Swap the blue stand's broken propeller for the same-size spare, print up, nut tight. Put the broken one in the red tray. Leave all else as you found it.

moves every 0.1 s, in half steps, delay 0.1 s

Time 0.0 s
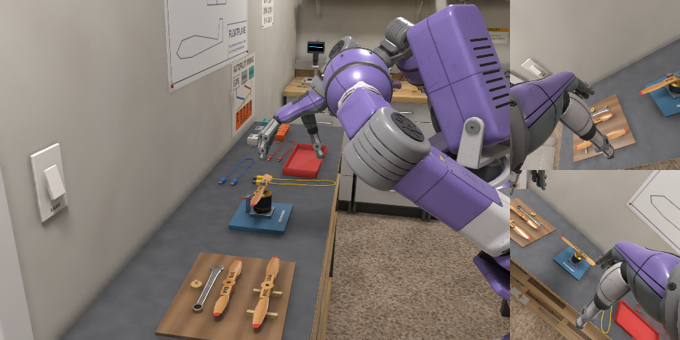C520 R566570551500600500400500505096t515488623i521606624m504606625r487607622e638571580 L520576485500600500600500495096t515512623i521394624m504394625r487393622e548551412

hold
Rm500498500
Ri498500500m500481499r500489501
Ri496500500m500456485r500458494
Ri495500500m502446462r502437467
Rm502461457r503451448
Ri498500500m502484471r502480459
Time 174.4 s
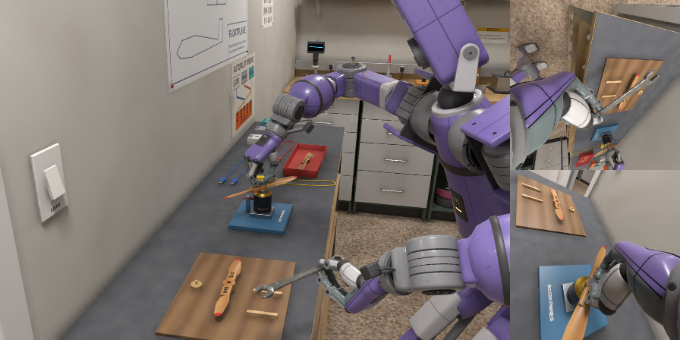C520 R506619545500600501418500443002t518534606i518558608m507545563r490543556e575559614 L531608424446500584500400500000t516460624i524446625m506447624r490462558e628561369

R500502502500594500500
R502502502498606500500
R502502502498612500500
R502502502500614500500
R502502500502614500500
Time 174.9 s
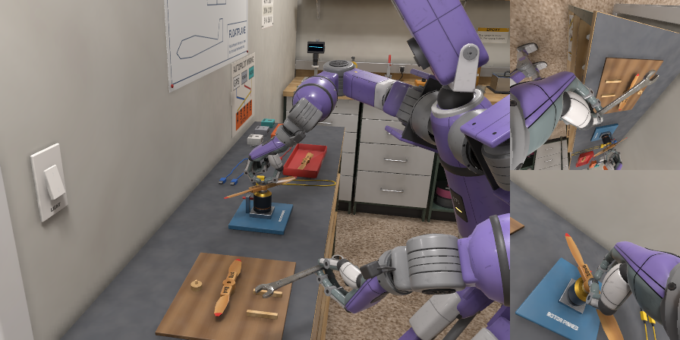C520 R506619546500600499405500531002t518534606i518558608m507545563r490543556e561556606 L531608424446500584500400500000t516460624i524446625m506447624r490462558e628561369

R502502500502616500500e418488415
R502502498502608498500e433472418
R500502498502598498500e451462427 Le500502500
R502502500500582498500e469468441
R500502500500560500500e480472457
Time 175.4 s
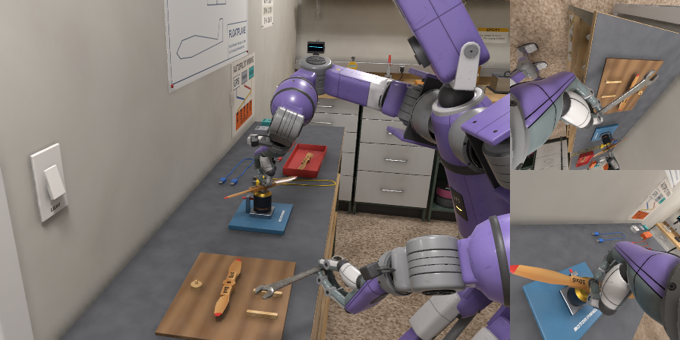C520 R507619545499600500474500597003t518534606i518557608m507545563r490543556e542551586 L531608424446500584500400500000t516460624i524446625m506447624r490462558e628561369

R500500500500538498500
hold
R500502500500504498500
hold
hold
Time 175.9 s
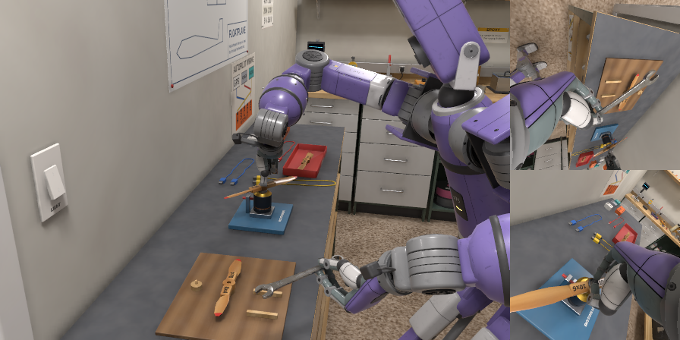C520 R507619545499600501504499600003t517534606i518557608m507545563r490543556e539548581 L531608424446500584500400500000t516460624i524446625m506447624r490462558e628561369

R498502500500494498500t500504499i501496498e502492500
R498502500500484500500t499500500i500499500
R498502500500466500500t500499500i500501500
R498502500500446498500t500498500i499502500
R500502500500426498500t500497500i499503500e527490541
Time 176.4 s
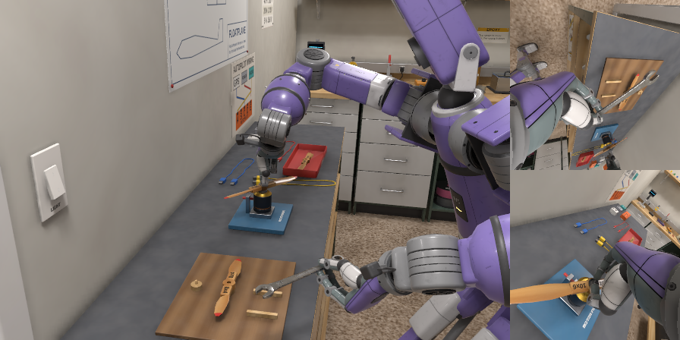C520 R507619545499600501492499600003t517533606i518558609m507545563r490543556e540546582 L531608424446500584500400500000t516460624i524446625m506447624r490462558e628561369

R500500502500412500500t500497500i500503500
R500500502500400500500t500496500i500503500
R500500502500396500500t500499500i500503499m500499503r500499503
R498500500500392500500t500501500m500498507r500499505e582538593
R498500500500392500500m500498507r500499505
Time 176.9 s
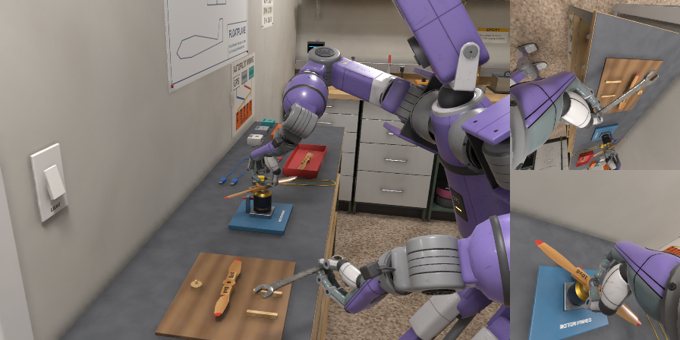C520 R506619545500600501421500561010t517529606i518563608m507545563r490543556e552547597 L531608424446500584500400500000t516460624i524446625m506447624r490462558e628561369

R498500502500392500500m500500506r500499505
R498498502498392500500m500500505r500499505
R498500502498402498500r500499504
R496500501498412498500
R496500501498416500500r500499501
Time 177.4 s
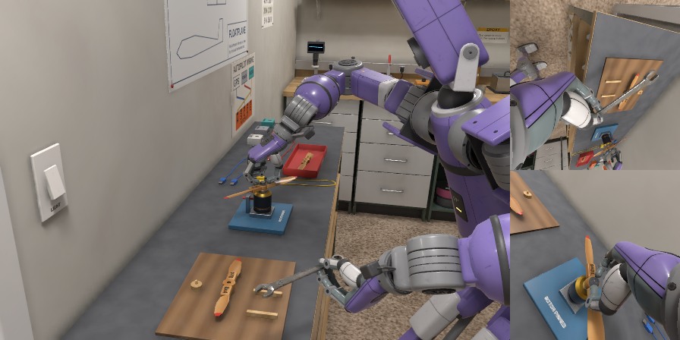C520 R506619545500600502405501470008t517530606i518564608m507543573r490541565e573557613 L531607424446500584500400500000t516460624i524446625m506447624r490462558e628561369

R496500501498420500500
R496498501498420498500
R498498498500420498500
R499500496500416500500i500499500
R497500497498412500500
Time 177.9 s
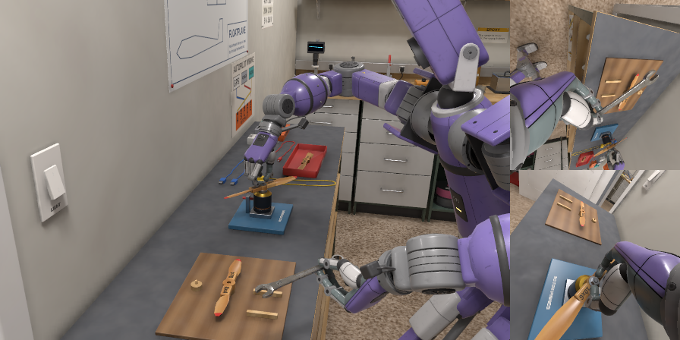C520 R506619545500600501451501413008t517530606i518564608m507543574r490540566e572558613 L531608424446500584500400500000t516460624i524446625m506447624r490462558e628561369

R498500498500404500500e436494459
R500500498500394500500
R501500496500392500500e423496439
R501502496502390498500
R502500498502394500500e431498429
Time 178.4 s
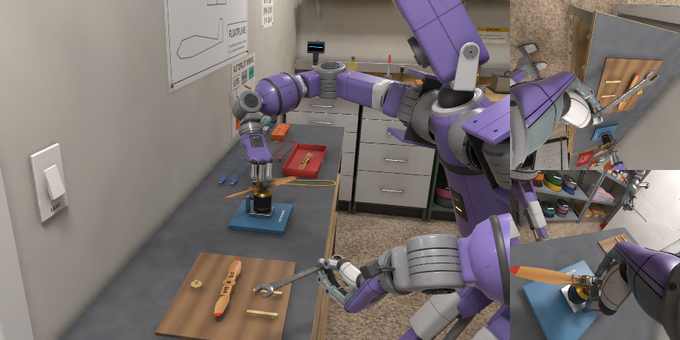C520 R506619545499600500539500408008t517530606i518563608m507543574r490540566e555558602 L531608424446500584500400500000t516460624i524446625m506447624r490462558e628561369

R502500500502392500500
R502500500502400500500e451490433
R502500500504414499500
R500500500504436501500
R500502502502456502500
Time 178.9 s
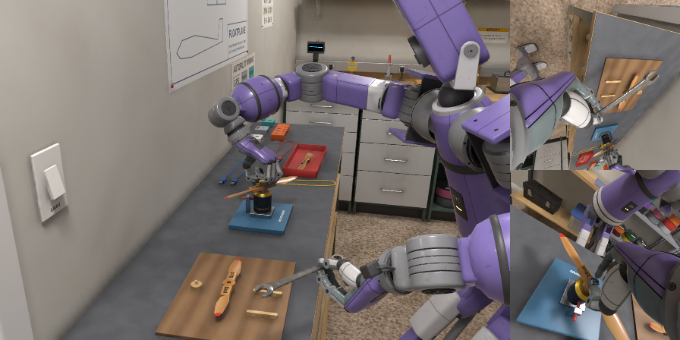C520 R506619544500600499596500474008t517530606i518563608m507543574r490540566e540557585 L531607424446500584501400500000t516460624i524446625m506447624r490462558e628561369

R500500502502480500500
R500500500502494500500
hold
hold
Rt500504500i500496500
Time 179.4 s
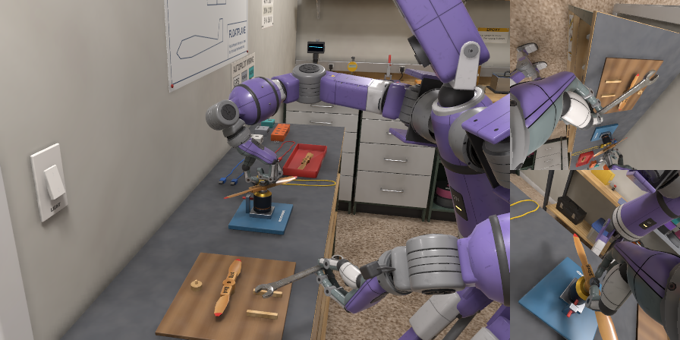C520 R506619544500600500600500494008t517530606i518563608m507543574r490540566e538557582 L531608424446500584500400500000t516460624i524446625m506447624r490462558e628561369

R502500500t500505500i500495500
Ri500495500
Ri500501500
Rt500500499i500498499
Rt501502498i501495497m500500498r500501498
Rt501505497i502492496m500500497r500500497
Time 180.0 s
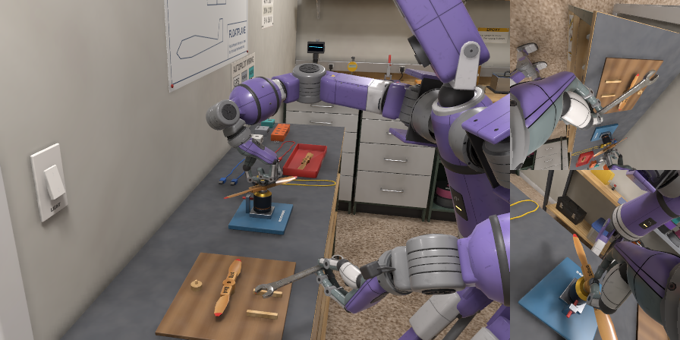C520 R506619544500600500600500493003t517534606i518560608m507543574r490540566e539557582 L531608424446500584500400500000t516460624i524446625m506447624r490462558e628561369

Rm500500497r500500497
Rt500507497i501492497m500500497r500500497
R500500502500504500500m500500497r500500497
R500500502500514500500m500500497r500500497
R500502500500532500500m500500497r500501497
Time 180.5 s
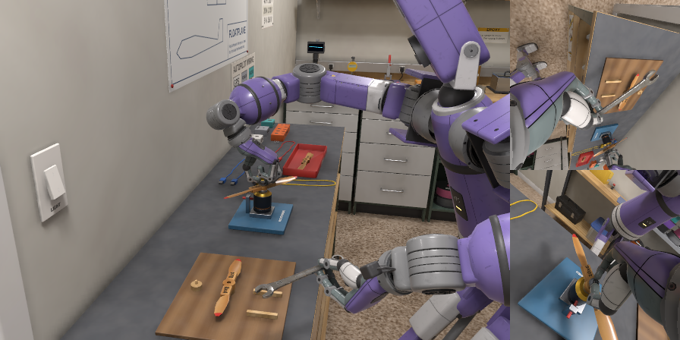C520 R506619544500600500600500491002t517534606i518559608m507543569r490540561e539557583 L531608424446500584500400500000t516460624i524446625m506447624r490462558e628561369

R500502500500552500500e516502527
R498502500498574500500m500500497r500501498
R498502500498594500500e541498557
R497500503498604500500t502507497m500501498r500501498
R497500503500606500500
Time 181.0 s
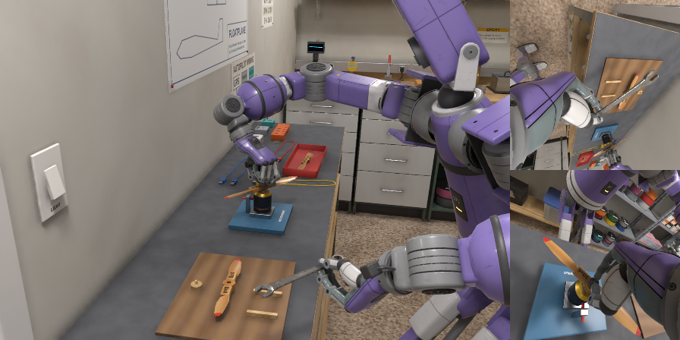C520 R506619544499600501575501434002t516534606i518558608m507543564r490542557e545557591 L531607424446500584501400500000t516460624i524446625m506447624r490462558e628561369

R497500503500608500500e573500570
R497500503498612502500t502507497m500501499r500501499
R499502504498610502500
R499502504498606500500
R501502504498596500500
